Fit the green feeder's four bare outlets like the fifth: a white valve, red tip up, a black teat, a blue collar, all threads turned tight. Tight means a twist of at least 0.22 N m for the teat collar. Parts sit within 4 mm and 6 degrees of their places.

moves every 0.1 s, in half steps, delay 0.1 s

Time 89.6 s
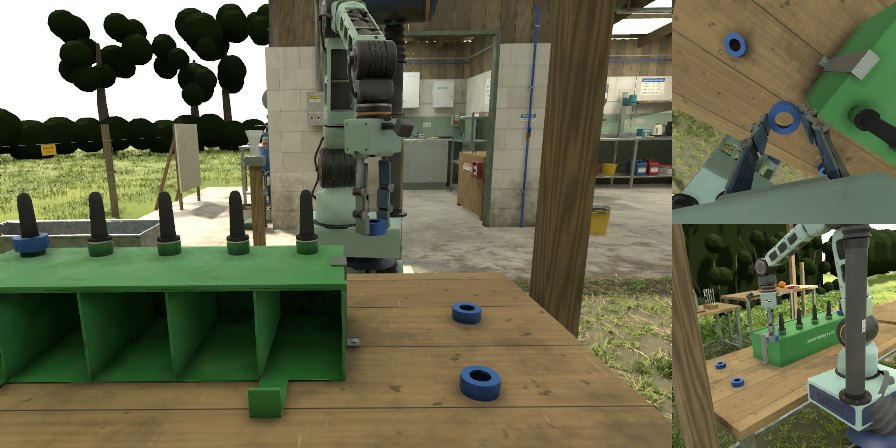C512 R515543447500600500433500426050e503438527

R414456506500396500500
R408454505500390502500
R410458505500392502500
R409460503500392502500
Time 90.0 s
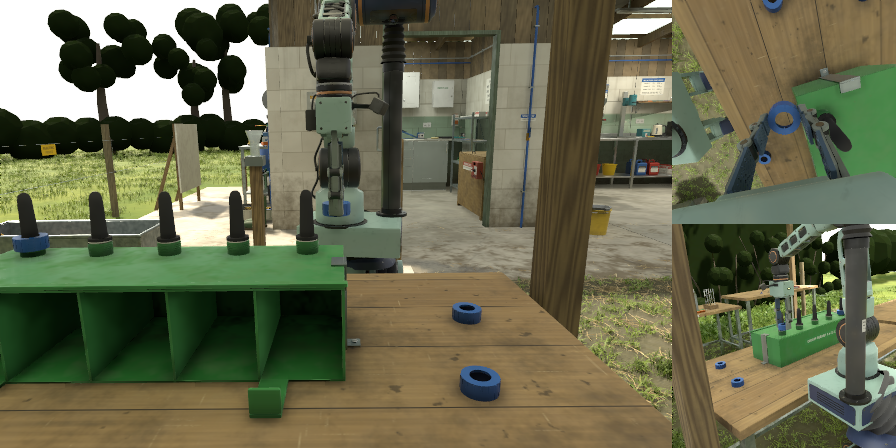C512 R498534448501600500496500400050e501438532

R409462501500392502500
R411466499500394502500
R408468495500392502500
R408470491500392502500
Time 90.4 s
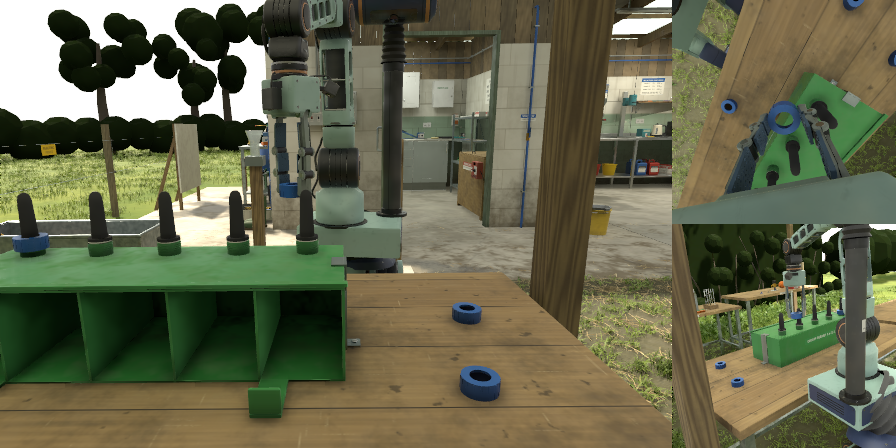C512 R476525449500600500576500434050e499438532

R406472489500392502500
R406474489500392502500
R403478488500392502500
R403484486500390500500
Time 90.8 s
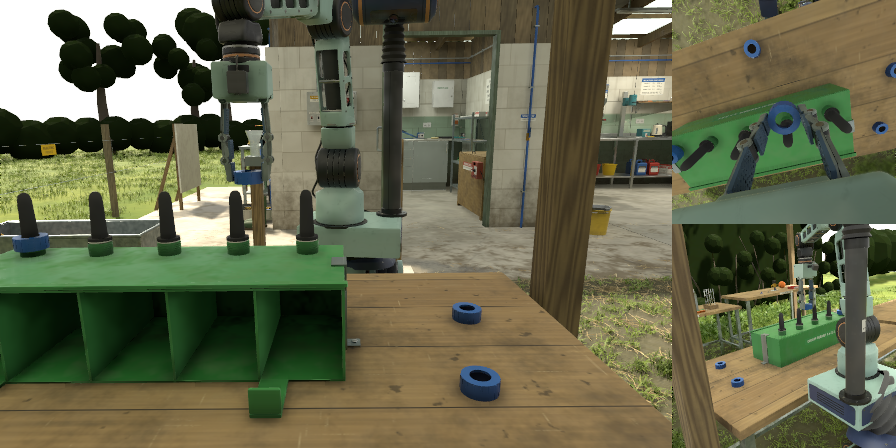C512 R456518447500600501600500508050e496439525

R399488484500388500500
R399492484498388502500
R398494482498386502500
R400498480498386502500
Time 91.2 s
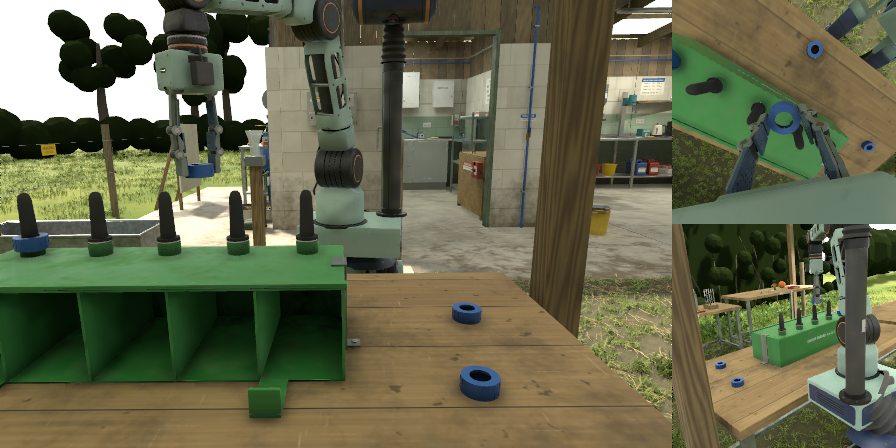C512 R437515444501600501570499571050e488442514

R399502472500386502500
R402502468500388502500
R417504468498402500500
R437508473498426500500
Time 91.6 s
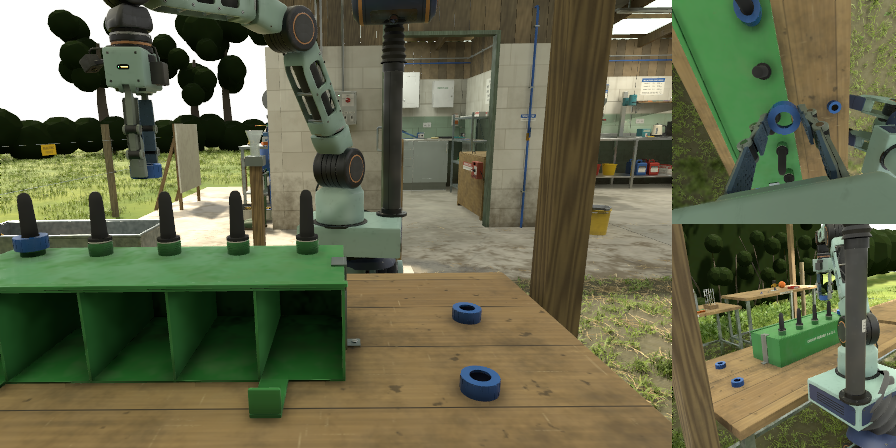C512 R413515438500600502483498598050e473451502

R450508475498438502500
R462508475500446502500e446538488
R471506482500460500500e438534507
R476504489500472500500e436530519
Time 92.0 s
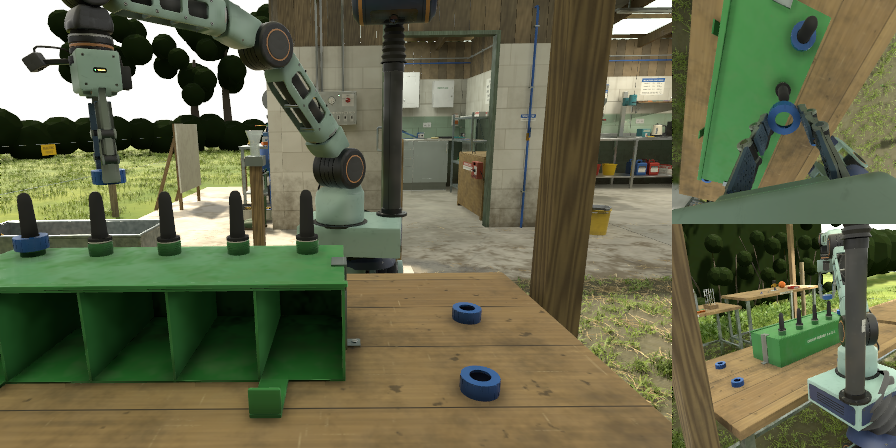C512 R402517434500600502442499581050e460460496

R482502490500476500500e436536521
R485500492498482500500e446534516
R491500495e471520510
hold
